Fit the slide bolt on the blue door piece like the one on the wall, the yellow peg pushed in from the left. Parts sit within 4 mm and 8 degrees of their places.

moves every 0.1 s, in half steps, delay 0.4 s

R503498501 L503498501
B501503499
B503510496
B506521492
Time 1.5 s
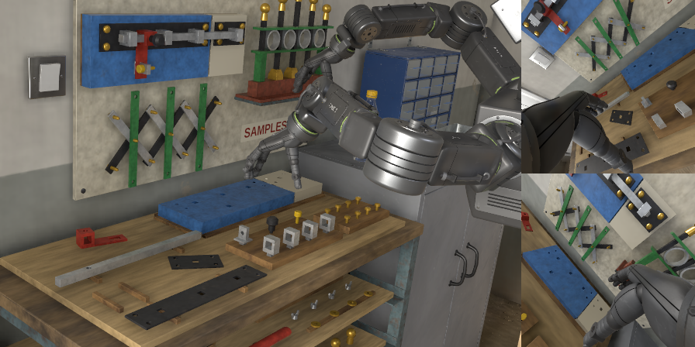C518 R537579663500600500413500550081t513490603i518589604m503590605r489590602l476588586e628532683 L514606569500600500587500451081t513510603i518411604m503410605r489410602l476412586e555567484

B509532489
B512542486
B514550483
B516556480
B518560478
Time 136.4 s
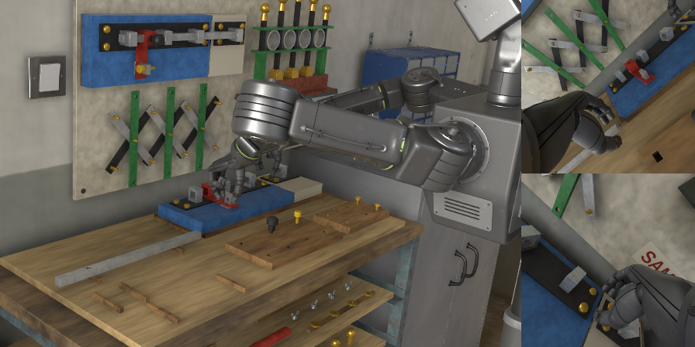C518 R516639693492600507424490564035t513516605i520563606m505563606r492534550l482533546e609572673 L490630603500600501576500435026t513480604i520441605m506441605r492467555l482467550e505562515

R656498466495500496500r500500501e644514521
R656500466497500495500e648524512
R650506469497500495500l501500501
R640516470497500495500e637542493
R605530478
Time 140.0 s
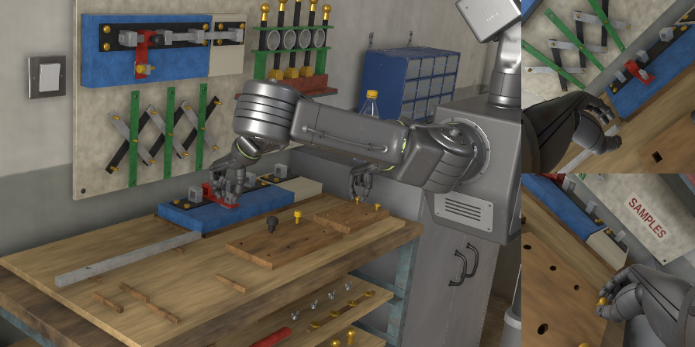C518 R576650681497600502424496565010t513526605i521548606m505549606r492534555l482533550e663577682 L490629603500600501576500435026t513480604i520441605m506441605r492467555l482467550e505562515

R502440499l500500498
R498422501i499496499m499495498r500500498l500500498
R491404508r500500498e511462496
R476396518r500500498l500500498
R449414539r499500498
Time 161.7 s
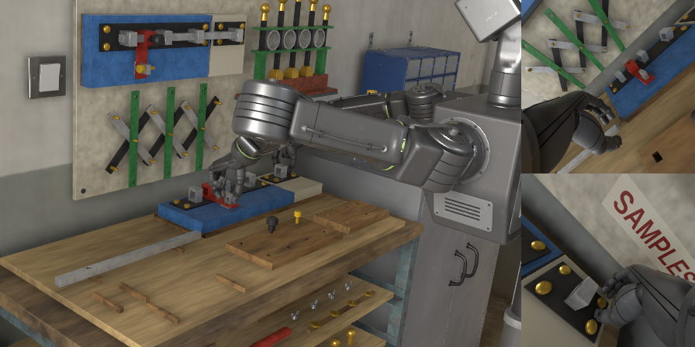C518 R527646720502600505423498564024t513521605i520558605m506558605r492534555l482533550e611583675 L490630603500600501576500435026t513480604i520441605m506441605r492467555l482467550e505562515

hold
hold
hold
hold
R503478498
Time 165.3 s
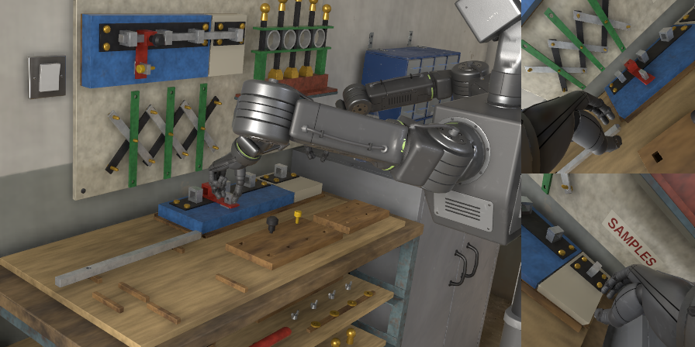C518 R548631702500600500424500565024t513521605i520558605m506558605r492534555l482533550e639567682 L490629603500600501576500435026t513480604i520441605m506441605r492467555l482467550e505562515

B511563500
B511563500
B511560500
B510554499
B508546499
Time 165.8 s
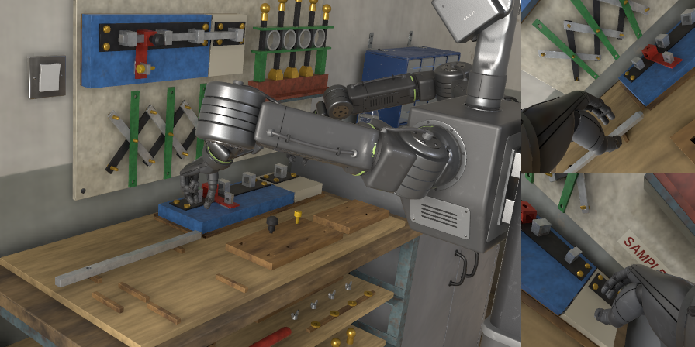C518 R531631688500600500424500565024t513521605i520558605m506558605r492534555l482533550e623567669 L473630589500600501576500435026t513480604i520441605m506441605r492467555l482467550e489562501

B506534500
B503520500
hold
L507496505498500501500
hold
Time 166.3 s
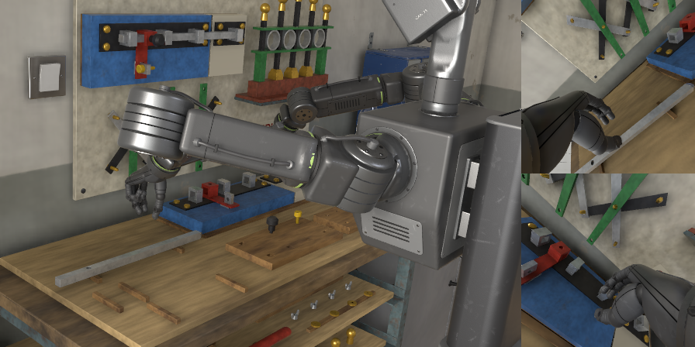C518 R508630669501600500424500565024t513521605i520558605m506558605r492534555l482533550e600567649 L450630570501600501576500435026t513480604i520441605m506441605r492467555l482467550e465562482

hold
hold
hold
hold
hold
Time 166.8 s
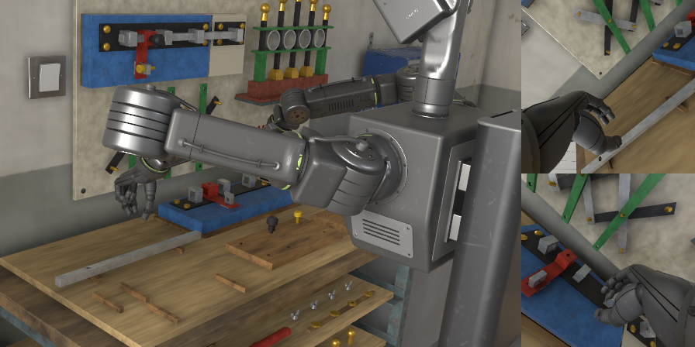C518 R506631667500600500424500565024t513521605i520558605m506558605r492534555l482533550e597567646 L447629568500600500576500435026t513480604i520441605m506441605r492467555l482467550e462562479

hold
Lt500502501i499497501m500502499
Lt500510502i498488502m499512492
Lt500520501i496478500m499521476
Lt500525498i495476497m499518466
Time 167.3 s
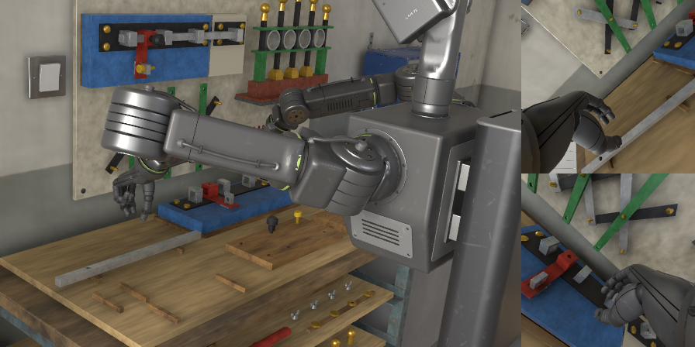C518 R505631666500600500424500565024t513521605i520558605m506558605r492534555l482533550e596567646 L446630567500600500576500435026t513480604i520441605m506441605r492467555l482467550e462562479

Lt500520497i495483497m501509470
Lm501502485
Li498497499m501501495
Lm500500497
hold
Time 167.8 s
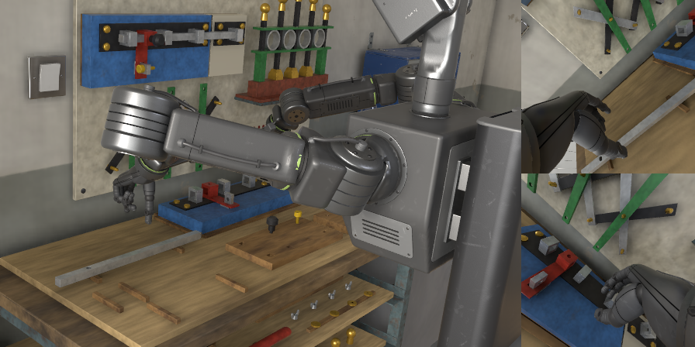C518 R505631666500600500424500565024t513521605i520558605m506558605r492534555l482533550e596567646 L446630567500600500576500435045t513499606i516420606m504462580r492467555l482467550e461562479

Ri500501500
Rt500495501i499507502m499494496
Rt500484502i497518502m499483484
Rt500475500i497525499m499480470
Rt500475497i495522496m500488468
Ri496513497m500497478
Ri496506498m501499490
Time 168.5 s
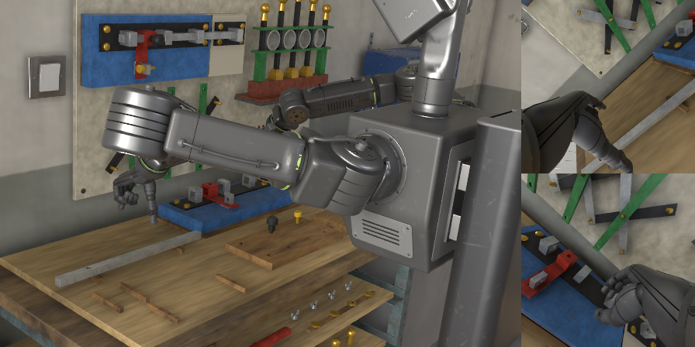C518 R505631666500600500424500565026t513520605i520560606m505556604r492534555l482533550e596567646 L446629567500600500576500435060t513510603i513411604m505464563r492467555l482467550e461562479

Rm501499495
Rm501500496
hold
R500498496t500508502i500497501m500500499 L500498496t500493501i500508501
R492490482t500514502i500492501 L490500487t500487501i500513501
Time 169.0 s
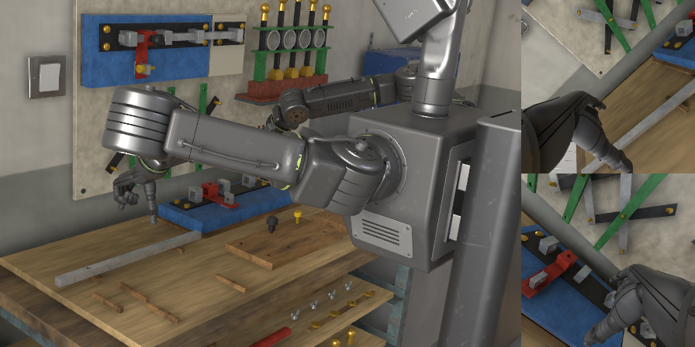C518 R505631666500600500424500565060t513491603i514589604m505537566r492534555l482533550e596567646 L446629567500600500576500435060t513510603i513411604m505464563r492467555l482467550e461562479

R480484461t500516501i500488500 L476504475t500485501i500515501
R462486430t500511500i500490500 L456520456t500488500i500514500
R449496403t500510499i500491499 L439538438t500488500i500513500e504542447
R437504382t500506500i500489500 L425554426t500496500i500503500m500500499
R431508372t500505500i500494500e410492476 L419564420t500492500i500506500m500500498r500499499l501500499
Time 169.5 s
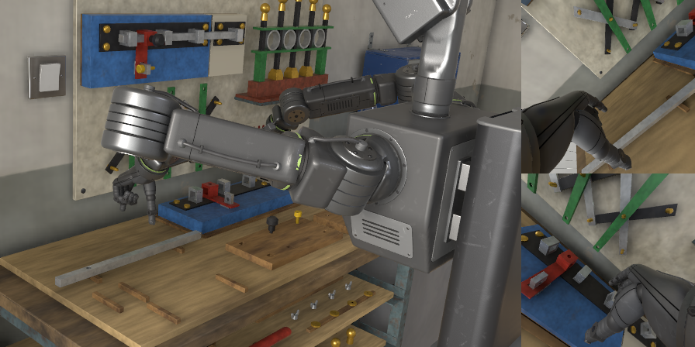C518 R505630666500600500424500565050t513497605i513582606m505537562r492534555l482533550e596567646 L446629567500600500576500435049t513503604i513419605m505464563r492467555l482467550e462562478

R427510369t500503500i500495500e404492470 L420566421t500497500i500503500m500499500r500500501l501500500
R429510368t500503500 L428564426t500497500r500500501e509542460
R429510368t500503500 L445558444i500502500m500500501e505538476
R429510368t500504500i500495500m500500499l501500499 L464550461t500494499i500507499m500500499r500500499l500500499
R429510368t500501500i500499500m499500500l501500500 L481534479t500499500i500501500m500501500r500500499l500500501
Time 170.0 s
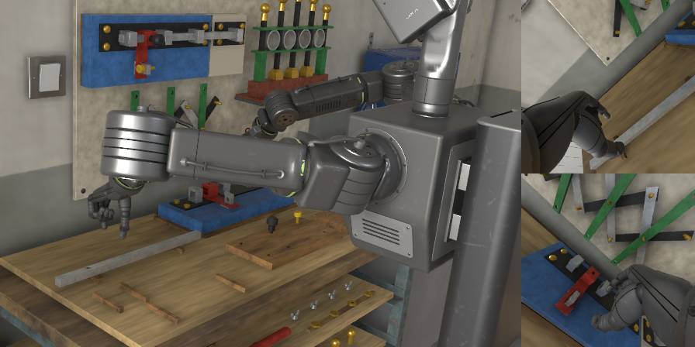C518 R495630649500600500424500565027t513512605i513565606m505536562r492534555l482533550e586566644 L435636556501600500576500435027t513488605i513434605m505464562r492466555l482467550e462568469

R429512368t500501500 Lt500499500i500498500r500499500l500500501
R429510368m500500501e398514427 Lt500501500m500500501r500500501
R431512369e400514419
R431514369e406518413
R434522374e410530409
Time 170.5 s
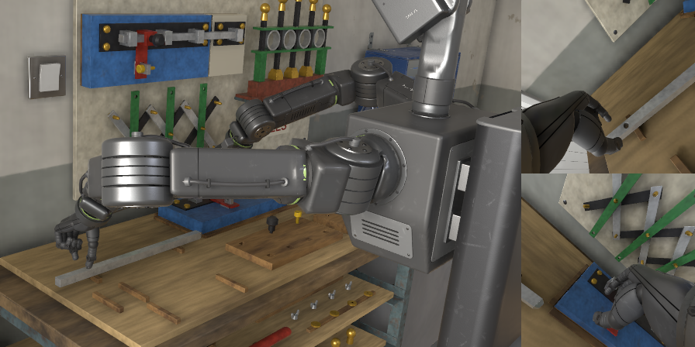C518 R480632624501600500424500565020t513516604i513561605m505536562r492534555l482533550e566566636 L424648546501600500576500435018t513483604i513441605m505463562r492466555l482467550e464575464

R448546398e430544423
R464570430e449552439
R482578462e470562464
R493570483e487562482
R500548493e496550493
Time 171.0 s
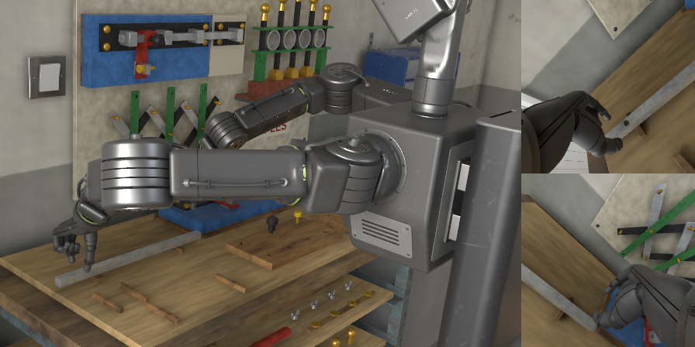C518 R466635599501600500424500565021t513516605i513562605m505536563r492534555l482533550e547569621 L423649545500600500576500435021t513484604i513437605m505464563r492466556l482467551e464575464

R503526498e498530497
Re499516498
hold
hold
hold
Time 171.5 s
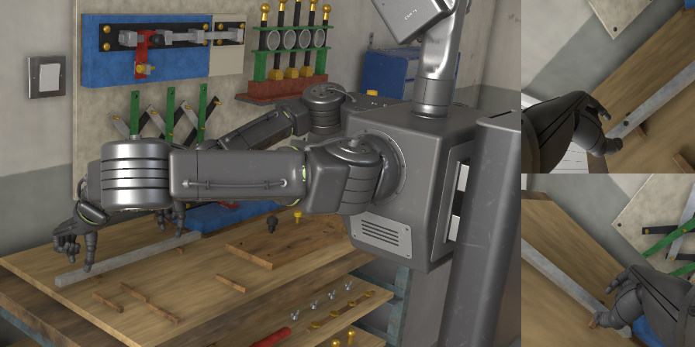C518 R461647590501600500424501565021t513516605i513562605m505536563r492534555l482533550e540579613 L423649546500600500576500435021t513484604i513437605m505464563r492466556l482467551e464575464

hold
hold
hold
R504498502 L503498501
hold
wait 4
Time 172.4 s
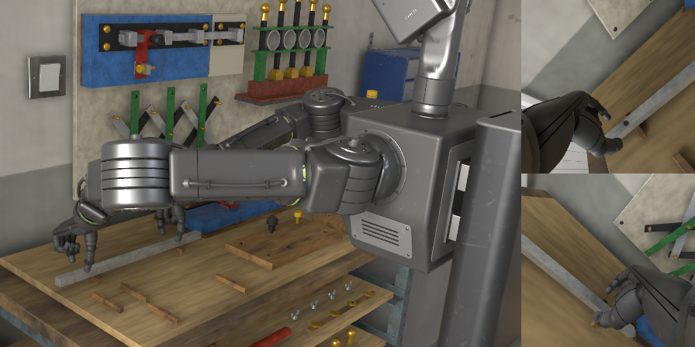C518 R461649590500600500424500565021t513516605i513562605m505536563r492534555l482533550e541581613 L423649546500600500576500435021t513484604i513437605m505464563r492466556l482467551e464575464

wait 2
R502510499t500505500i500495500 L503510501t500495500i500504500
R502522499 L502522499
R502530499t500505500i500495500 L502532499i500504500
R502532499500498500500t500504500i500495500e499530494 L502534499499500503500t500496500i500504500
R503524498t500504500i500495500e501528497 L502524499
Rt500504500i500494500 Lt500497500i500504500
Rt499504500i500494500 Lt500497500i500504500
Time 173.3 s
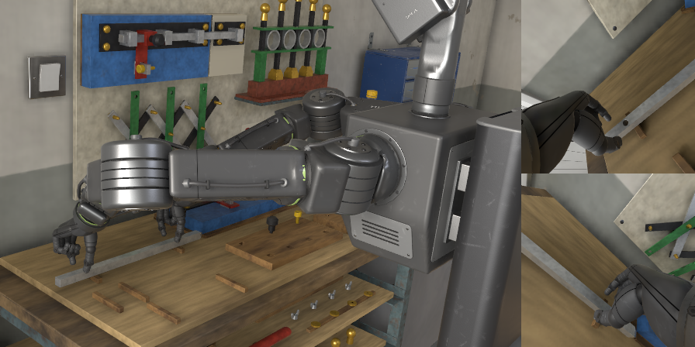C518 R461650590500600500424500565015t513520605i513559606m505536563r492534555l482533550e540582613 L423650546500600500576500435016t513480604i513440605m505464563r492466556l482467551e463576464

Rt500504500i501494500 L504500500500500500500t500497500i500504500
Ri500499499 Lt500497500i500504500
Rt500507498i501491497m500500499l500500499 Lt500496500i500504500
Rt501514495i502485494m500500497r500500498l500500498 Lt499500500i500501500
Rt502519493i504480492 Lt501494498i501507498m500500499r500500499l500500499
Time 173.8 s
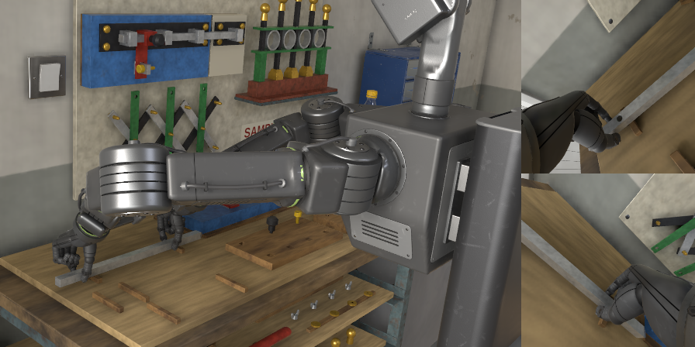C518 R461654590500600500424500565006t513525605i513552606m505536563r492534555l482533550e541586613 L423655545499600500576500435009t513476604i513445605m505464563r492466556l482467551e463578465

R502496499m500500497r500500498l501500498 L502496499t501486495i502513495m500500497r500500497l500500498
R502484499m500500497r500500498l501500498 L502486499t502482493i503517493l501500498
R501468502r500500498 L501468502t502483494m500500497r500500497l501500498
R500442507t502519493m500500497r500500498l500500498 L500442507t502483494i503517493m500500497l501500498
R497422518 L498422520r500500498l500500498e500466504
R489424548m500500497r500500498l500500498e510462517 L489428548m500500497r500500498l500500498
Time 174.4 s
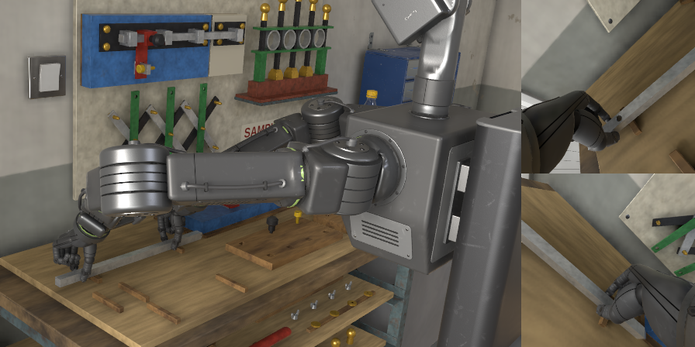C518 R461655590500600500424500565004t513527604i513550605m505537560r492534553l482533548e541586613 L423655545500600500576500435004t513473604i513449605m505463562r492466555l482467550e463578465

R476444578e512474516 L477444580
R466468605m500500498r500500498l500501498e510492513 L467468607m500500497r500500498l500500498
R461486617e507506508 L462484619
R460492622e500514500 L462492621
R464494618m500501499r500501499l500501499e496518493 L465494619m500499498r500499498l500499499
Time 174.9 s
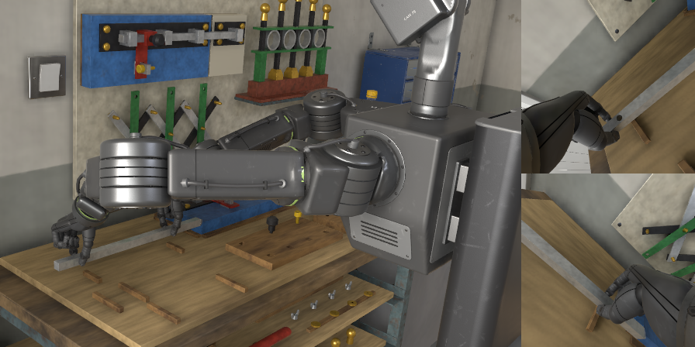C518 R460646592500600500424500565004t513527604i513550605m505537556r492534550l482533545e542581615 L422646548500600500576500435004t513473604i514449605m505463557r492467551l482467546e463574465

R476500602e496522493 L477502601
R490508579e498522497 L490508582
R500510548e498514497 L499510551
Rr499501499e498508497 Lr499499499l500499499
L505500509
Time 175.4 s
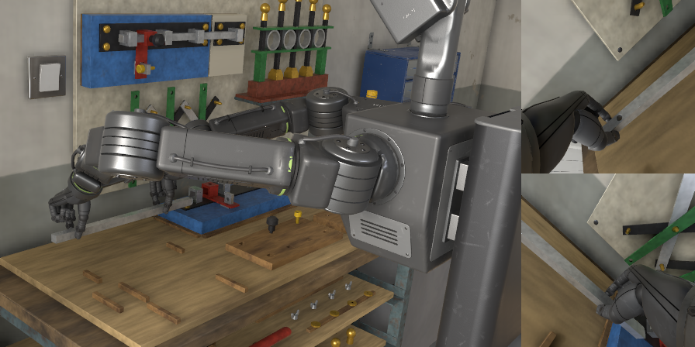C518 R452642613501600499424501565004t513527604i513550605m505537554r492534548l482534543e543581617 L415642569500600499576499435004t513472604i514449605m505463554r492466549l482467544e459572487

hold
hold
hold
hold
R504494500
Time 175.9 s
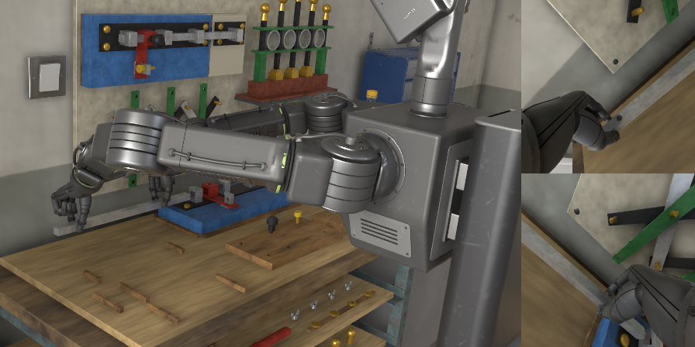C518 R451644624501600500424501565004t513527604i513550605m505538553r491535547l482535543e543583617 L413644579500600500576500435004t513472604i514449605m505462553r491465547l482465543e459574499

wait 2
R509496504502500503500 L512496505501500502500
R515498510503498505500 L517498509502498503500
R519498517 L523498517
R524496521 L525496520502498503500
R527496526 L528496525
R530494529 L530496529t503483494r500499500
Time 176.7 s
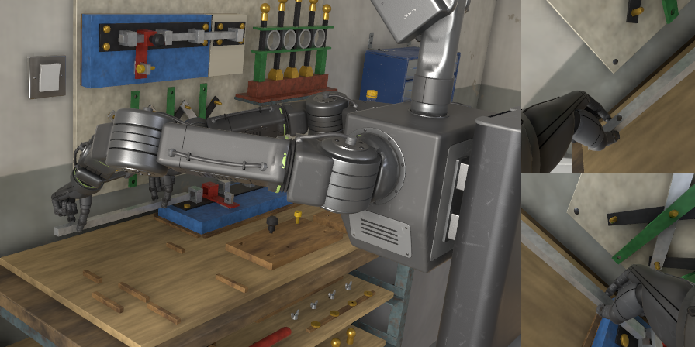C518 R451644624500600500424500565004t513527604i513550605m505538553r491535547l482535543e543583617 L413644580500600500576500435004t513472604i514449605m505462553r491465547l482465543e459574499

R533494534 L533496534
R533494534 L534496536
R527496526 L528494525
hold
L510496506
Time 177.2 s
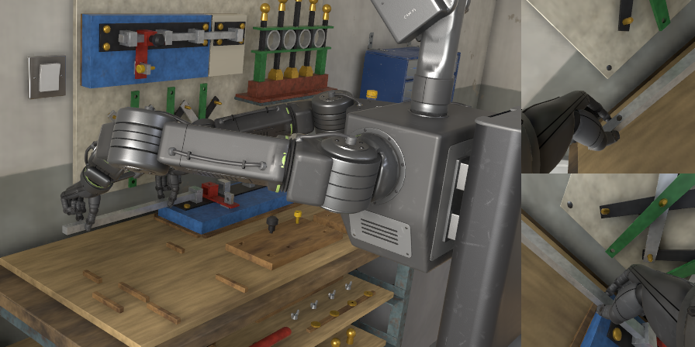C518 R454644628498600501423498564004t513527604i513550605m505538553r491535547l482535543e547583622 L417644583498600501577502436004t513472604i514449605m505462553r491465547l482465543e460574501

hold
L504496500
hold
hold
hold
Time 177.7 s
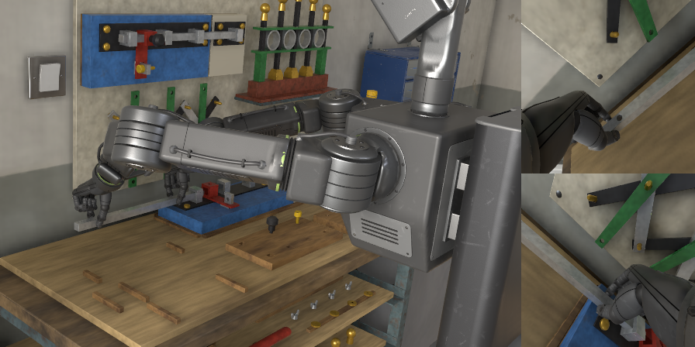C518 R458644633498600501423498564004t513527604i513550605m505538553r491535547l482535543e551582626 L421644588498600501577502436004t514472604i514449605m505462553r491464547l482465543e460574504

hold
R503494498
Rt503519493i503482493r500501500
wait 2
R503498498t502510497i502490497
R503500498t500499500i500500499r500499500
Ri500501500
R503496498t500499500i500501500
R504480500t500498500i500501500
R508460502498500501500t500497500i499502500
R525446520493494504500t500493500i499508500m500499503r500500502l500500502e531470530
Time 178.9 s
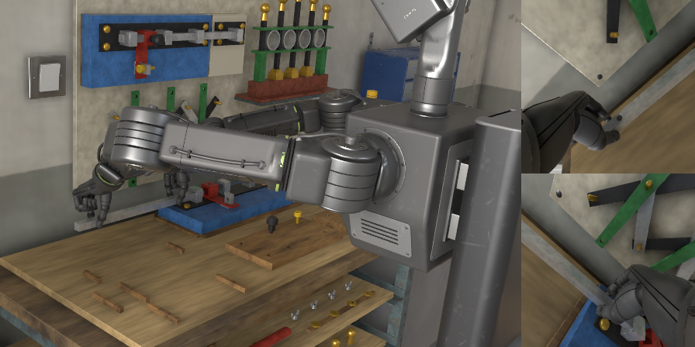C518 R458645633498600501423498564006t513526604i513551606m505538553r491536547l482535543e551582626 L421644588498600501577502436004t514472604i514449605m505462553r491464547l482465543e460574504

R548446539486488508500t501495500i500507500r500499503l500499503
R573460562477480513500t500497500m500499506r500499506l500498505
R592476579471476514500
R602486589468472516500m500500505l500500502
R604492592466470517500m500500502r500500502l501500501
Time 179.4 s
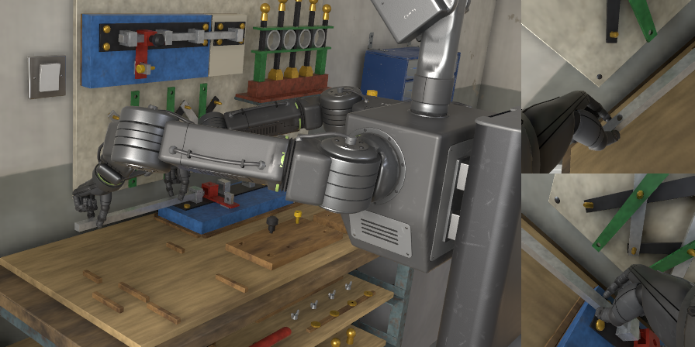C518 R459640633498600500423498564012t512522605i512555606m506537554r491535548l482535543e553580627 L421645588498600501577502436004t514472604i515449605m505462553r491464547l482465543e460574504

R603496591466470517500m500500502r500500502l501500501e610532543
R596500586469472518500l500500501e595540528 L504496500
R576512567476480514500l500500501 L509496508
R553526543484486512500l500500501 L520498519
R523528517 L526496529
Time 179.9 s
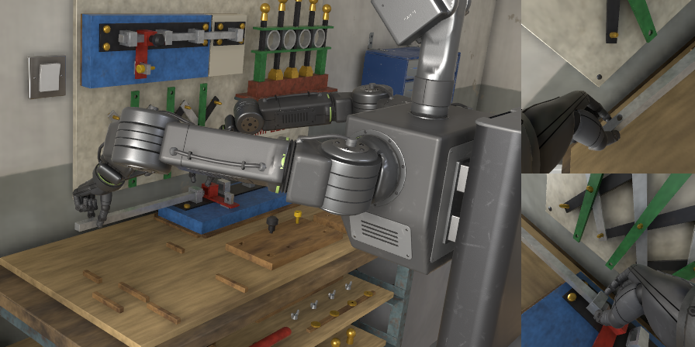C518 R474635647491598482414501551017t512519605i513560606m506536561r492534554l482533548e574581641 L421644588498600501577502436004t514472604i515449605m505462553r491464547l482465543e460574504

R505522497 L534496536
R497512490498498501500 L544496548
R497504490 L556496560
L564494571
L570494577e524504574
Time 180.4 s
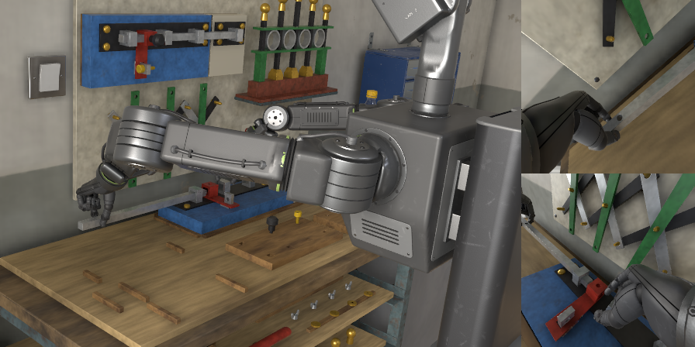C518 R487638658486593466408500539017t512519605i513560606m506536562r492534555l482533550e587588645 L423644591498600501577502436004t514472604i515449605m505462553r491464547l482465543e461574506

L571494579e529502578
L571496579e533504580
Ri500500499 L571496579e537506576
L571496579
L574496580
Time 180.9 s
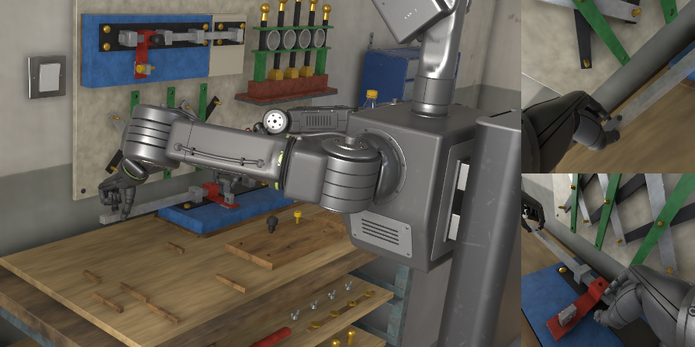C518 R487640657485592465408500538017t512519605i513560606m506536562r492534555l482533550e587589644 L433644602498600501577502436004t514472604i515449605m505462553r491464547l482465543e463575515

L574496580
Ri500500501 L574496580
L571496579
L571496579e568518578
L570494577e573528578
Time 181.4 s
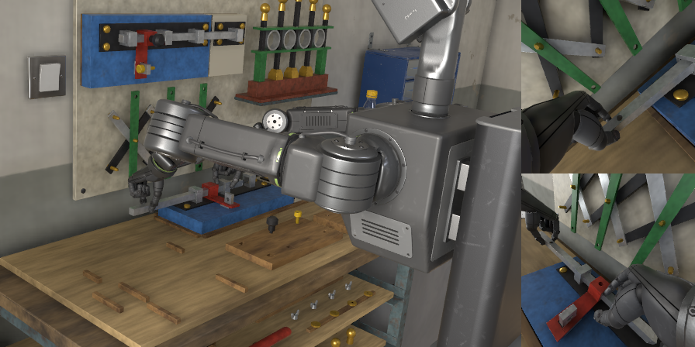C518 R486640657486592465408500538017t512519605i513560605m506536562r492534555l482533550e586589644 L446644618498600501577502436004t514472604i515449605m505462553r491464547l482465543e470576530

L565494569e570530566
L555494556e562538556
L536496535
hold
hold
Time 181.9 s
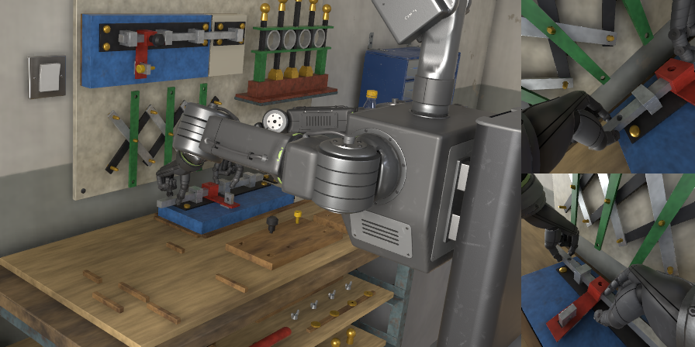C518 R487640657486592465408500538017t512519605i513560606m506536562r492534555l482533550e586589644 L459644634498600501577502436004t514472604i515449605m505462553r491464547l482465543e481580544

hold
Lt504483494
hold
hold
hold
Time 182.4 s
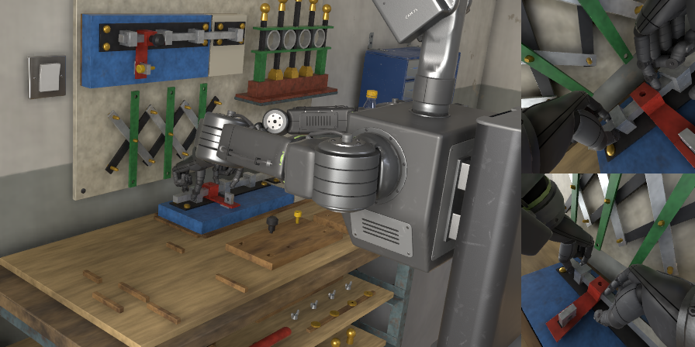C518 R487640657486592465408500538017t512519605i513560606m506536562r492534555l482533550e586589644 L466644641498600501577502436004t514472604i515449605m505462553r491464547l482465543e489584551

R501498495
R500498493
hold
hold
hold
hold
Ri500500499
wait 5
Ri499500501 L501496495
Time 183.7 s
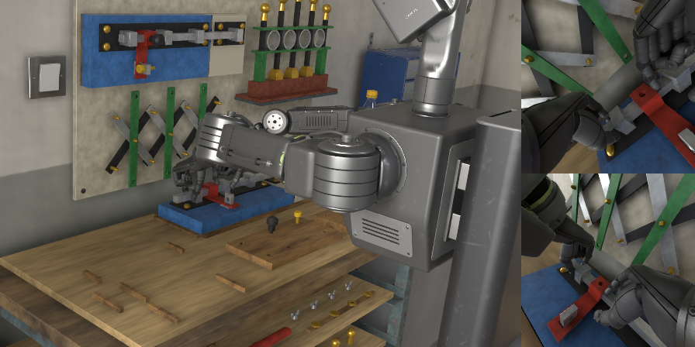C518 R487640657486592465408500538017t512519605i513560605m506536562r492534555l482533550e586589644 L466644641498600501577502436004t514472604i515449605m505462553r491464547l482465543e489584551

L500496493
hold
Ri500499500
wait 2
L500498496t501490497i500510497
Lt500499500i500501500
L500496496t500501500i500499500
L498496492t501501500i501499500
L484496477499502498500t500502500i500498500e480514481
L467496459500502496500t500502500i500498500e459522466
L451498436499502494500t499506500i499494500m500501503r500501502l500500501e438520436
L445496421500502496500m500501506r500502505l500501503
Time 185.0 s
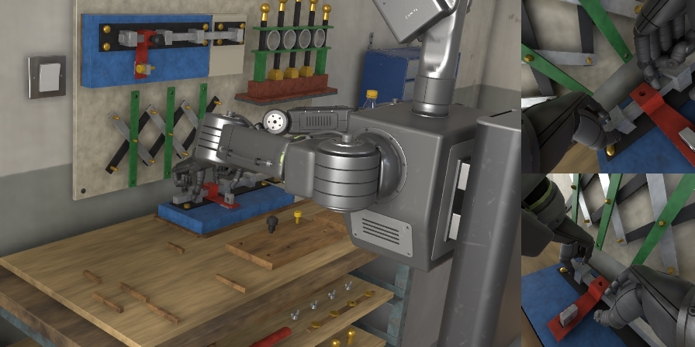C518 R487640657486592465408500538017t512519605i512560606m506536562r492534555l482533550e586589644 L466644641498600501577502436006t514474605i514448606m505462553r491464547l482465543e488584551

L472498428t499504500i499496500m500501506r500500504
L507498452t499502500m500500505r500500502l501501504
L531498486t499501500m500500504r500500502
Ri501500500 L540500514t499500500i499500500l500500502
L541500532r500500502l500500501
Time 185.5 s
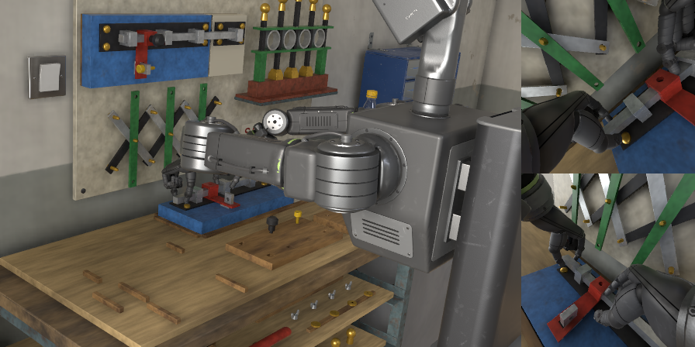C518 R486640657486592465408500538017t512519605i512559606m506536562r492534555l482533550e586589644 L460644634500600501576500435014t514479605i514442606m505463556r491465549l481465544e480586543

L541500539r500500502l500500501
L541498539
L537498536l500500501
Ri500501500 L529498527r500500501
Li501502499
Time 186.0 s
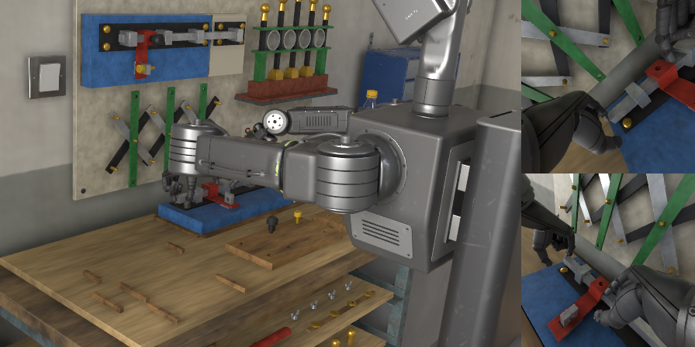C518 R487640657486592465408500538017t512519605i513559606m506536562r492534555l482533550e586589644 L463644630500600500576500435017t513481605i512439606m505464562r491466553l482466548e477586539

Lr500501501
Li501502499l501501500
Li501502500
hold
hold
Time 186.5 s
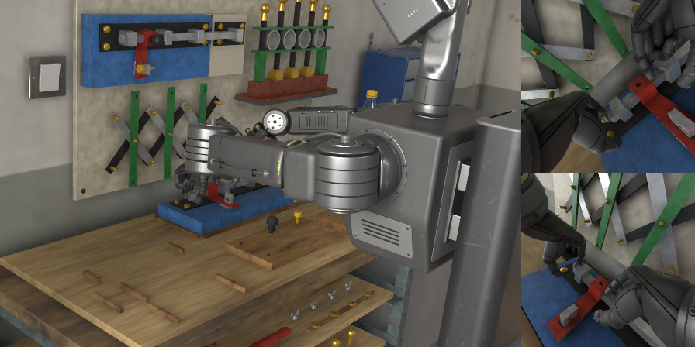C518 R487640657486592465408500538017t512519605i513560605m506536562r492534555l482533550e586589644 L469644637500600500576500435017t513481605i512440605m505464562r491466555l482466550e483587546

hold
Ri499501499
Li501500500
Li500499501
Ri500500501
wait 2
Li500499500
R501494495t500498500i500502500 L497498495
R507480489503502498500t500492500i501508500 L486494480
R518464476507504496500t500490500i501513499 L470488460e466486469
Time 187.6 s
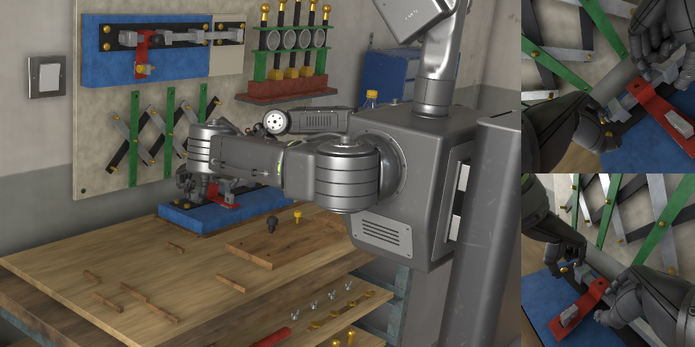C518 R487640657485592465408500538017t512519605i512560606m506536562r492534555l482533550e586589644 L469644637500600500576500435016t513481605i513441606m505464562r492467556l482467550e484587546

R538462446514512492500i501513499 L456474431
R561472414521518488500i500507500 L449462407
R579484390527524487500i500499500 L451456383500500500500
R590492379529526486500e561462509 L456458368
R595496376530528487500i500497500e540474505 L460464359
R593498377530528487500 L463466355e440470364
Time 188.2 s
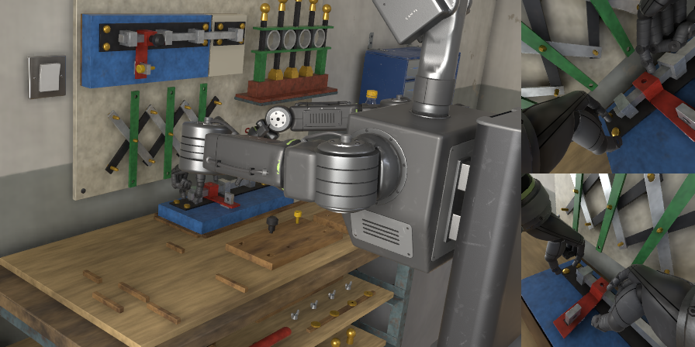C518 R489636655486594468408501540032t512510605i513572605m506536562r492534555l482533550e590585646 L466643633500600500576500435016t513481605i513440606m505464562r492467556l482467550e479586542

R591502381530528487500 L463468353
R584508389530526487500e471494498 L465468352
R564524415522520490500e460492498 L465468352
R542536446514512492500 L465470352
R522532471 L467472355
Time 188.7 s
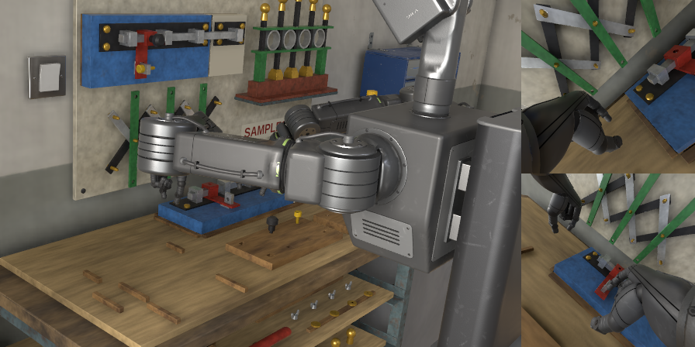C518 R505635633492599487416500555033t512508605i513571605m506536562r492534555l482533550e600578647 L457636610500600501576501435016t513481605i513440606m505464562r492467556l482467550e464580519

L469476363
R506508494 L475490389
R503502498502500499500 L482502420
L491508452
Re493486500 Le505504481
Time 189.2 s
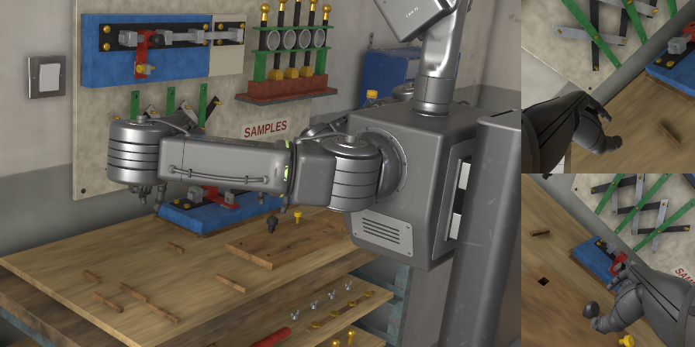C518 R516639619497600502424496565033t512508605i513571605m506536562r492534555l482533550e596578647 L450630582500600501576501435016t513481605i513440606m505464562r492467556l482467550e459576491

hold
L501500497
hold
hold
hold
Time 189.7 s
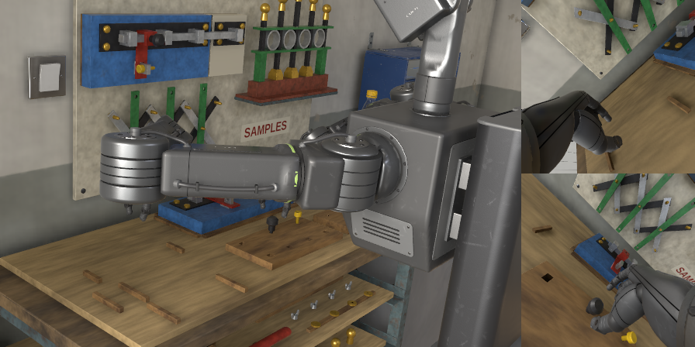C518 R517641618498600502424497565033t512508605i513571605m506536562r492534555l482533550e595578647 L446629567500600501576500435016t513481605i513440606m505464562r492467556l482467550e460576476

hold
R501500502 L503500501
hold
L503500501
R503500501
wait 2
